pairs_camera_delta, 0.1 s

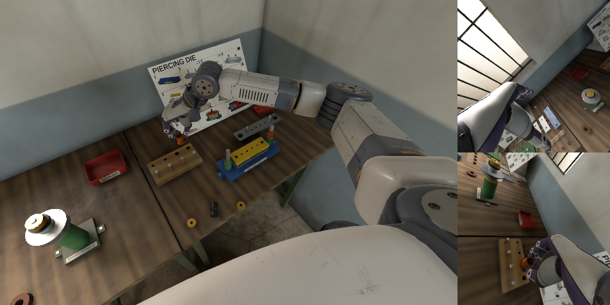R -157 -60 644, 0 59 81, -100 -8 5, 11, tips 15 34 123, 24 65 125, 6 55 123, -10 43 56, -22 42 51. L -595 82 105, 0 60 80, 41 73 -55, 96, tips 15 12 123, 21 -106 124, 4 -106 125, -13 -107 122, -28 -104 102. Base. Head -24 53. Camera 1512, 0 -60 -80

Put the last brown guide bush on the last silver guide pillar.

R: position x=+58 y=+7 z=-5 rotation rx=-0.5 ry=+2.1 rz=+2.9 grip=-11 thumb thumb_x=+2 thumb_y=+7 thumb_z=-2 index index_x=-2 index_y=-8 index_z=-2 middle middle_x=+0 middle_y=-1 middle_z=+0 ring ring_x=+0 ring_y=+0 ring_z=+0 little little_x=+0 little_y=+0 little_z=+0 | L: position x=+0 y=+0 z=+0 rotation rx=-0.1 ry=-0.1 rz=+0.0 | base forward=+0 left=+0 turn_left=+0.0
